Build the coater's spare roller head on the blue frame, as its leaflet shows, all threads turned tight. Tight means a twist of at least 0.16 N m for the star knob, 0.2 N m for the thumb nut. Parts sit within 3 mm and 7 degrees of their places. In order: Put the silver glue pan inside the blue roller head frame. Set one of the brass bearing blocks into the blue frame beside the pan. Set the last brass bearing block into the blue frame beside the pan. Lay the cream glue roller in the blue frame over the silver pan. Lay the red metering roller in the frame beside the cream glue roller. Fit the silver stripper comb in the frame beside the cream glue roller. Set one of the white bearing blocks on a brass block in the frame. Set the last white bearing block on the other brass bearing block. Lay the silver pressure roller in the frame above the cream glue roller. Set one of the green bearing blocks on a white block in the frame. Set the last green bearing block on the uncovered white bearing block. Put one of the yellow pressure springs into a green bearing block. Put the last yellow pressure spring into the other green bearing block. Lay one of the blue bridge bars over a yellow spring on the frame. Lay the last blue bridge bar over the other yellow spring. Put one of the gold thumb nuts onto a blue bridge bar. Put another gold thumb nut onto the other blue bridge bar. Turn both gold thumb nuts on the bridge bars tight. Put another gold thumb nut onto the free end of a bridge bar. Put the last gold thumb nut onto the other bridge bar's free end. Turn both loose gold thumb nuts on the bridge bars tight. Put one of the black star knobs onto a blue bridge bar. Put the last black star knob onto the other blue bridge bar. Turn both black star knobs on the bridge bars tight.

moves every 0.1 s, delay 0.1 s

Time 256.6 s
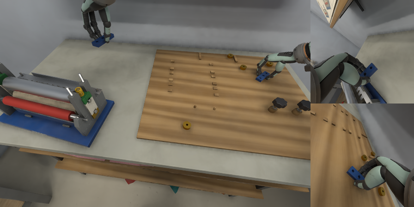C551 R605598362500600500440500580019t512523605i518555606m504555606e611554273 L459552350500600499587500450016t511476604i517447605m502447606e425506285 E500534

Rt502516495i499491497m500496498
Rt502521492i499488495m500494497
hold
Rt502520493i500486496m500492497 Lt502479493i499510496
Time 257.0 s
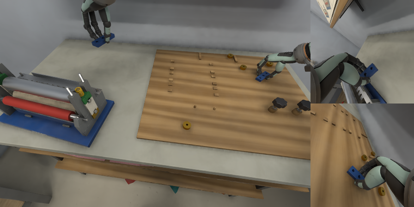C551 R605598362500600500440500580017t513526604i517555605m504555605e611554273 L459552350500600499587500450017t511477605i519448605m503447605e425506285 E500534

Ri500486496
R498497498
R498495498
R494491496501499500500e500495500
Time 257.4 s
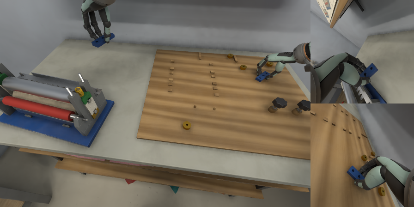C551 R605598362500600500440500580017t513525604i518554605m503555605e611554272 L459552350500600499587500450017t511477605i519448604m503447605e425506285 E500534

R487488492501498500500
R478485486500497500500
R468481480500496500500
R459477477500495500500
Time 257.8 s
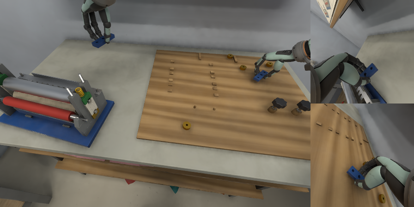C551 R598593358500600500437500577017t513525604i518554605m503555605e614551269 L459552350500600499587500450017t511477605i519448604m503447605e425506285 E500534

R453474474500494500500
R450472472500494501500
R450472472499493501500
R450472472499493500500e499486499
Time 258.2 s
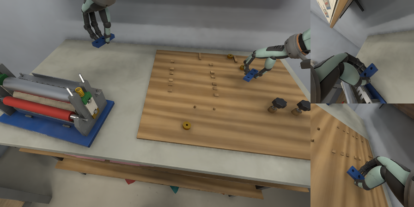C551 R578583347500600501430500572017t513525604i518554605m503555605e618544262 L459553350500600499587500450017t511477605i519448604m503447605e425506285 E500534

R450472472500493500500e497486502 Lt503479493
R449472472500493501500
R449472472499493501500
R449472471499494501500t501520493
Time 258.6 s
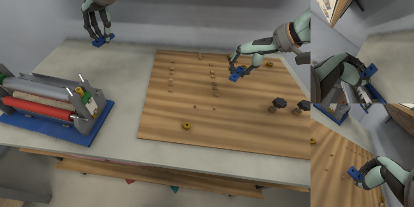C551 R556572335501600501423500564017t513525604i518554605m503555605e618538262 L459552350500600499587500450017t511477605i519448604m503447605e425506285 E500534

R449472471500494501500
R450472472500493500500
R450472473500493500500
R455475475500494501500
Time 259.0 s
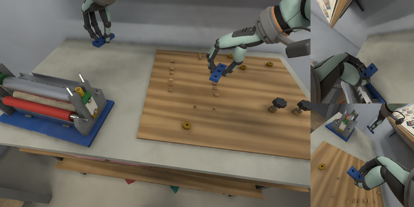C551 R535560323501600501418500557017t512525604i518554605m503555605e613533267 L459552350500600499587500450017t511477605i519448604m503447605e426506285 E500534

R463479479500495501500
R472484484500496501500
R482490489
R491494493500499500500
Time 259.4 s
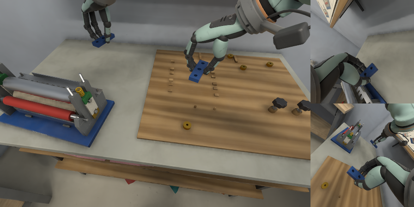C551 R520553315500600501414500551017t512525604i518554605m503555605e606529274 L459552350500600499587500450017t511477605i519448604m503447605e426506285 E500534

R497496497 Lt504479493
hold
hold
hold
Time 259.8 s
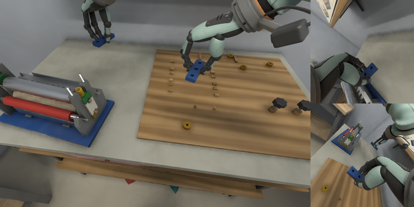C551 R519552314500600501414500550017t512525604i518554605m503555605e604528275 L459552350500600499587500450017t513477605i519448605m503448605e426506285 E500534

hold
hold
R500499499
hold
hold
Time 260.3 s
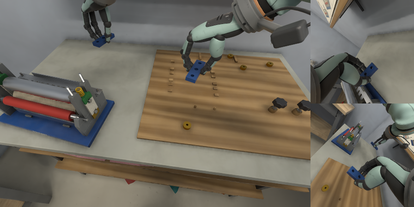C551 R519552314500600501414500550017t512525604i518554605m503555605e604528275 L459552350500600499587500450017t513477605i519447605m503448605e426506285 E500534

hold
B500504504
B500515516
B500530531
B499544544
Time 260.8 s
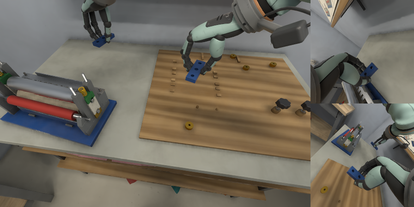C551 R518552314499600501414499550017t512525604i518554605m503555605e602528275 L458552350499600499587501450017t513477605i519447605m503448605e423506285 E500534

Lt501479493i498511496 B498552553
B498554555
R502497497500500500500 B499549550
B499540541
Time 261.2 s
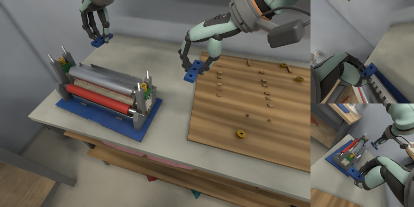C551 R519552314501600501414500550017t512525604i518554605m503555605e605527275 L459553349500600499587499450017t513477605i517447604m503448605e426506284 E500534

R507499498 B499527528
B500511512
hold
hold
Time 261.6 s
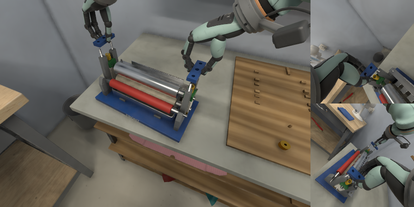C551 R520552314501600501414501550017t512525604i518554605m503555605e607528275 L460552350500600500587499450017t513477605i517447604m503448605e429506285 E500534

hold
hold
hold
Lt500479493
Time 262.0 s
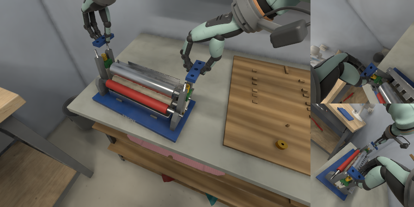C551 R519552314500600500414500550017t512525604i518554605m503555605e604528275 L459552350499600499587500450017t513477605i517447604m503448605e425506285 E500534

hold
hold
R498500501 L497500499
R495503502500499500500 L492502499501499500500
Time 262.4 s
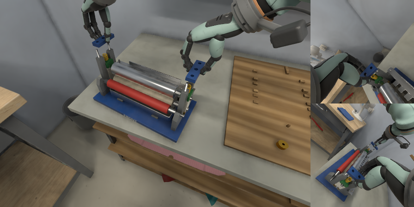C551 R519552314500600500414500550017t512525604i518554605m503555605e604528275 L459552350500600499587500450017t512477605i517447604m503448605e425506285 E500534

R495504501 L492503498
R498503500 L495503498
hold
R500499499
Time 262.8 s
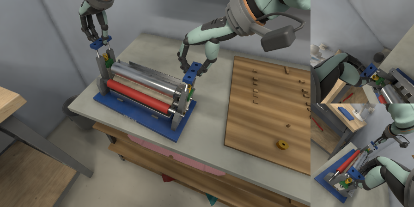C551 R518554315500600500413500550017t512525604i518554605m503555605e604529277 L457554350500600500587500451017t512477605i517447604m503448605e424507285 E500534

hold
hold
R499500498499501501500 L499500500500502500500
R498503498499502502500 L499502501501505500500
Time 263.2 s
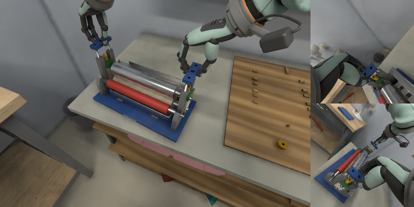C551 R518555316500600500413500550017t512525604i518554605m503555605e603529277 L457554350500600500587500451017t512477605i517447604m503448605e423507285 E500534

R499507498 L499505501
R500509498 L498508499
R500510499 L499510498
R500510499 L499510499
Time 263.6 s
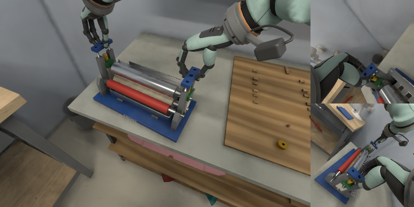C551 R517558315498600499414499551017t512525604i518554605m503555605e604531276 L456557351500600501585501447017t512477605i517447604m503448605e422509286 E500534

R499508499 L500509499500500500500
R499505499 L500507498
R499502498 L499503498
hold
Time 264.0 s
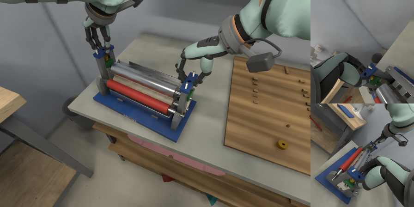C551 R517562315498600499414499551017t512525604i518554605m503555605e605533277 L456562350499600501585501447017t512477605i517447604m503448605e421510287 E500534

hold
hold
Rt502515495i499490496m500495498 L500499499t500484495i500508497m501506497
Rt500505499i500496499m500498500 Lt500495499i500503499m500502499
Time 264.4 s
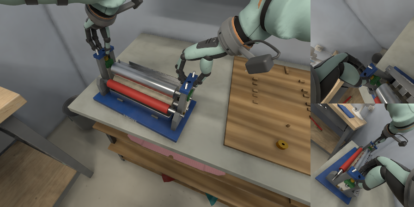C551 R517563315498600499414499551017t512525604i518554605m503555605e605533277 L456562351499600501585501447017t512477605i517447604m503448605e421511287 E500534

Rt500499500i500501500m500501500 Lt500501500i500499500m500499500
Rt500499500i500501500m500501500 Lt500502500i500499500
R500499499t500498500i500502500m500502500 Lt500502500i500498500m500498500
Rt500498500i500502500m500503500 Lt500502500i500498500m500498500
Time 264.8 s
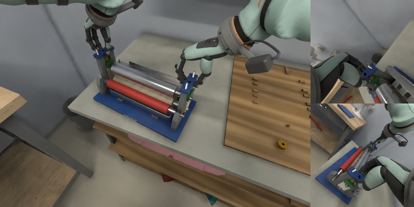C551 R517563315498600499414499551020t512523604i518556605m503556605e605533277 L456563351499600501585501447020t511479605i517446605m503446605e421511287 E500534

Rt500495500i500505500m500505500 Lt501505500i500494500m500493500
Rt501495500m500504500 Lt501504500m500494500
Ri500503500m500502500 Lt501502500i501497501
Li501499501m501499500
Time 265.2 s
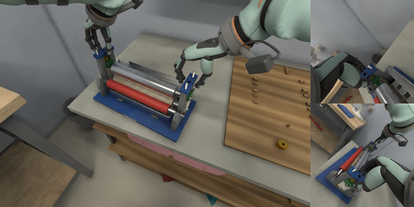C551 R517563315498600499414499551029t512519604i518560605m503561605e605533277 L456563351499600501585501447030t512483605i517440605m503440605e421511287 E500534

hold
R500496499 L499496499
R500492499 L499493499
R500487500499501500500 L500487498
R502484502499503500500 L501482497500501500500
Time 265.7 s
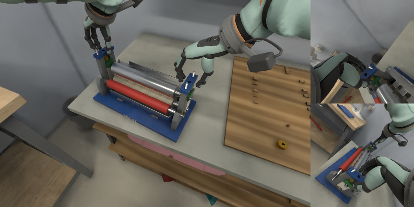C551 R517561315498600499414499551031t512518604i518561605m503561605e605533277 L456561351499600501585501447030t512482605i518440606m504440605e421510286 E500534

R507484510500508500500 L505480494500506500500
R513487519501514500500 L511480489500513500500
R521490530500522500500 L520485480500522500500
R527493538500528499500 L528491473500531500500
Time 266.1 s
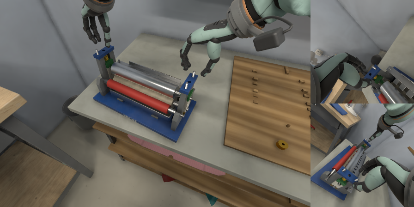C551 R521556320498600499421499561031t512518604i518561605m503561605e605529276 L459554348499600501579501439030t512482605i518440606m504440605e420507284 E500534

R531495545500533499500 L535496467500539500500
R534496549501536499500 L539499463499544500500e482516503
R534496550501536499500 L541499461499546500500i500499500
R533496548501535499500 L540500462499545499500
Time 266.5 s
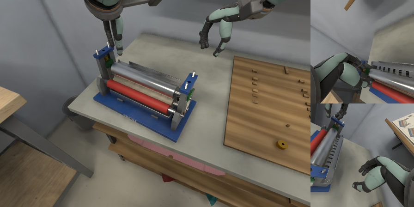C551 R534554340498600499458500591031t512518604i518561605m503561605e603526276 L474552335499600501534501406030t512482605i518440606m504440605e413509283 E500534

R529496541501531498500 L535500466499540499500
R523496533501525498500 L529500472499533500500
R515497522501517499500 L520500480499523500500
R509498512501510499500 L512499488499514499500
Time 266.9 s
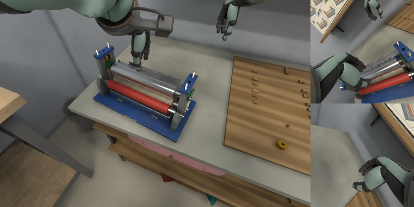C551 R547553359499600499503501600031t512518604i518561605m503561605e596524281 L489552321499600501475501403031t512482605i518439606m504440605e410515285 E500534

R504498505 L506498494499507499500
L502499497
hold
hold
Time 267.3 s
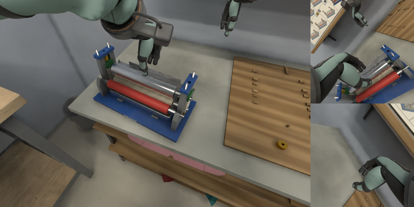C551 R550552362500600499512501599031t512518604i518561605m503561605e594524282 L493553318500600500462500407031t512482605i518439606m504440605e410517286 E500534

hold
B498494496
B495483490
B492470483
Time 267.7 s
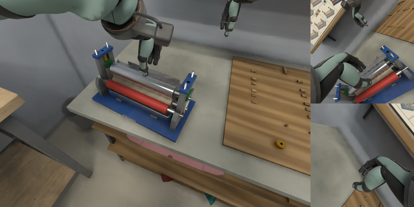C551 R550552362500600499512500599031t512518604i518561605m503561605e595524282 L493553318500600500462500407031t512482605i518439606m504440605e411517286 E500534

B488460477
B485451472
B483445468
B482442466
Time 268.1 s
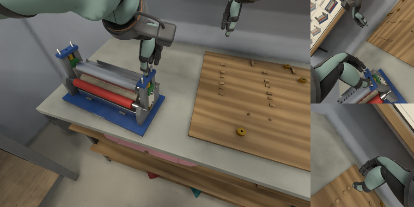C551 R550552362500600500512500599031t512518604i518561605m503561605e591524284 L493552317500600500462500407031t512482605i518439606m504440605e407517286 E500534

B482441465
B482442465
B484446468
B486453472
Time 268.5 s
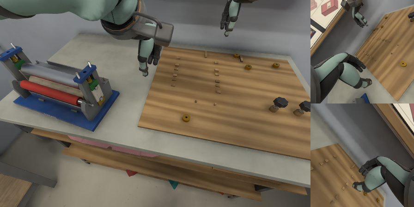C551 R550553362500600500512500599031t512518604i518561605m503561605e589524284 L493553318499600500462500407031t512482605i518439606m504440605e405517286 E500534

B488461477
B492472483
B496484491
hold
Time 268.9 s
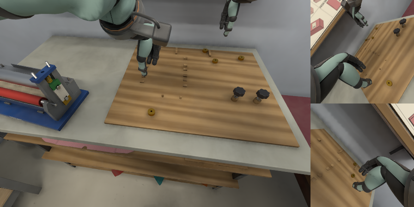C551 R549553363499600500512500599031t512518604i518561605m503561605e591524284 L492552318499600500462500407031t512482605i518439606m504440605e407518287 E500534

hold
hold
hold
hold
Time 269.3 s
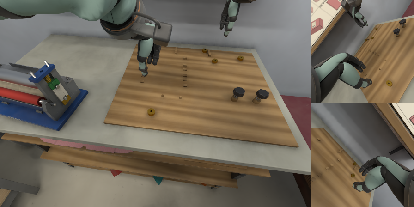C551 R550553362500600500512500599031t512518604i518561605m503561605e595524282 L493553318500600500462500407031t512482605i518439606m504440605e411517286 E500534

hold
hold
hold
hold
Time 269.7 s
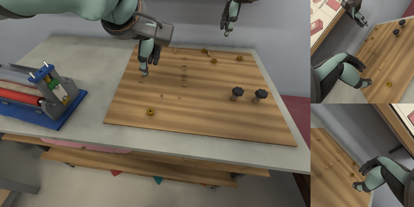C551 R550553363500600500512500599031t512518604i518561605m503561605e594524282 L493553318500600500462500407031t512482605i518439606m504440605e410517286 E500534

hold
R502502502t500496500i500504500m500504500 L500504498t501504500i500496500m500496500
R504508506t500495500i500505500m500505500 L500511498t501505500i500495500m500494500
R506517513 L499523499m500495500
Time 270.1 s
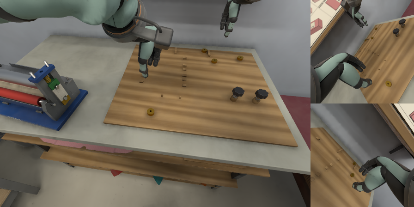C551 R551554364500600500512500599034t512516604i518562605m503563606e594524283 L493554318500600500462500407034t513484605i518437606m504438605e410518287 E500534

R509525521 L499534499
R513533528 L499544499t500501500
R516539532 L499550498
R516542532 L499550498
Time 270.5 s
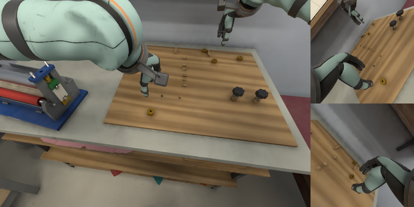C551 R556567374500600499512501599040t512513604i518566605m503566606e591531286 L493571318500600500462500407040t513487605i518434606m504434605e409526289 E500534

R514541529 L499546498
R511538522502501499500 L499533497
R508535514 L499520498
R504524507 L499508499
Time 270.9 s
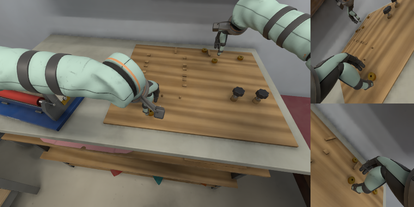C551 R561585386500600499513501599040t512513604i518566605m503566606e584542292 L493589317500600500462500407041t513487605i518434606m504434605e409538292 E500534

R501513502
R500504499 L500499498
R500500498
hold
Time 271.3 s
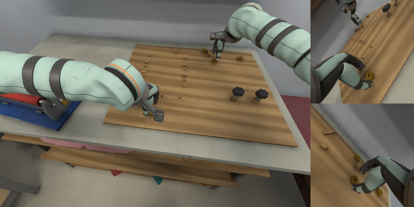C551 R562591388500600500513500599040t512513604i518566605m503566606e582547293 L493591317500600500462500407041t513487605i518434606m504434605e409539292 E500534

hold
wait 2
R500497497
hold
hold
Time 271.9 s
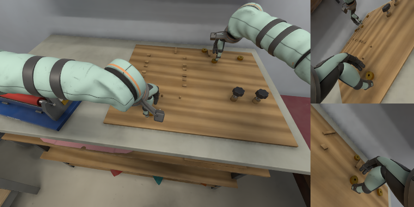C551 R562591388500600500513500599040t512513604i518566605m503566606e582547293 L493591317500600500462500407041t513487605i518434606m504434605e409540292 E500534

hold
R500501498 L499501501
R501504499499500501500 L499504503
R500509499 L500508502500500499500
R500512498500500500500 L500511500
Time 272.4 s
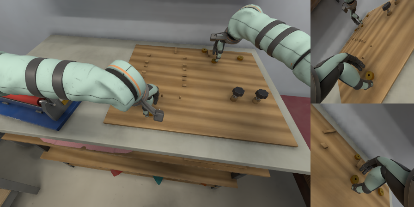C551 R563593388499600499513501599040t512513604i518566605m503566606e582548293 L492593318500600500462500407041t513487605i518434606m504434605e409541292 E500534

R500510498 L499510499
R500507498 L500508499
hold
R499499498
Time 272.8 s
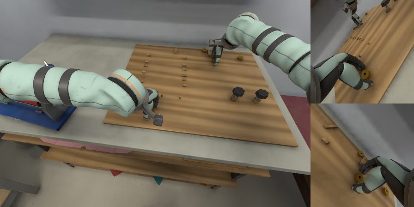C551 R563598388500600499513501599040t512513604i518566605m503566606e581550293 L493597318500600500462500407041t513487605i518434606m504434605e409544292 E500534

L499498498
hold
Rt500503500i500497500m500497500 Lt500496500i500504500m500503500
Rt500509500i500492500m500491500 Lt500491500i500509500m500508500
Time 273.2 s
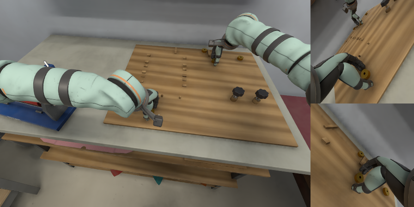C551 R563598388500600499513501599040t512513604i518566605m503566606e581550293 L492597318500600500462500407041t513487605i518434606m504434605e409544292 E500534

Rt500502500i500498500m500499500 Lt500498500i500502500m500501500
Rt501507499i500496499m500498499 Lt500493499i500504499m500502500
Rt500502500i500496500m500496500 Lt500497500i500505500m500504500
Rt500504500 Lt500495500i500506500
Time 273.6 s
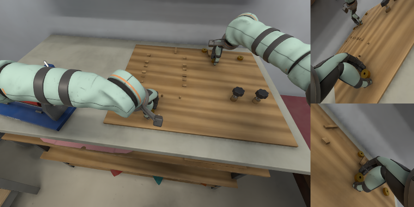C551 R563598388500600499513501599030t513519604i518560605m503562605e581550293 L492597318500600500462500407030t513481604i518440605m504438605e409544292 E500534

Rm500495500 Lt500496500m500505500
Rt500504500i500497500m500496500 Lt500498499i500502499m500501499
Rt500504499i500497499m500498499 Lt500493498i500505498m500502499
Rt501509498i500493498m500496499 Lt500493498
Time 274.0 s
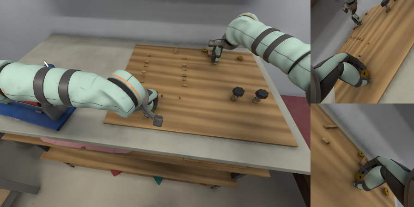C551 R563598388500600499513501599021t513522604i518556605m503556605e581550293 L492597318500600500462500407022t513478604i518444605m504443605e409544292 E500534

Rt501513496i499491497m500496498 Lt500495499i500504499
Rt501512497
hold
R499495497500499500500 L499496500t501495499
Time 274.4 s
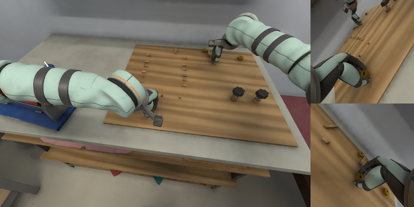C551 R563598388500600499513501599018t513524604i517555605m503554604e581550293 L492597318500600500462500407020t512477604i518445605m504444604e409544292 E500534

R497492496500498500500 L497493501500498500500i499504499
R492488491501493500500e506494498 L492488505500493500500
R485485485501487500500 L485484510500488500500i499505499m500501500
R476479477500480500500 L476477517500481500500t501493499i500506499
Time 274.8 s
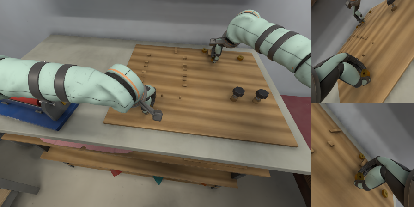C551 R560594386500600500505500600018t513524604i517555605m503554604e584548292 L490594320501600500469500405019t513476604i518445605m504444604e408542292 E500534

R468472470500473500500 L467471523500475501500m500502500
R463468465500468500500 L462467527500470501500t502491498i500507498
R460466463499465500500 L459464530500467500500t502490497m500502499
R459466463499464500500 L457463531500466500500t502489497i499508498m500503499
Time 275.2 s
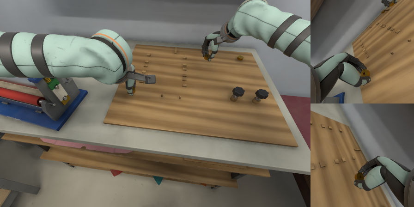C551 R546583373500600501463500593018t513524604i517555605m503554604e592544288 L475582331500600500509500400018t513476604i518445605m504445605e405532289 E500534

R458465463499464501500 L456463531500465501500t501488497i499509498m500504499
R457464462499463501500 L457463531500465501500
R458465462499463501500 L458463531501466501500i500510497
R458465462500464501500 L459464530501467501500t501490498i500508498m500503499
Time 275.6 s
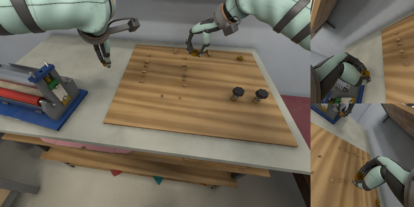C551 R528568357500600500420500560018t513524604i517555605m503554604e592541288 L456566345501600499557499418018t513476604i517446605m504445605e405521285 E500534

R459466463500465500500 L462467527500470501500t501493498i500506498m500502499
R465470468499469500500e473487510 L470473521500476501500t501495499i499504499m500501500
R471475474499475501500 L478480515501483501500t501496499i499503499
R480482481500482501500 L487488508501490501500t500497499i500502499m500500499
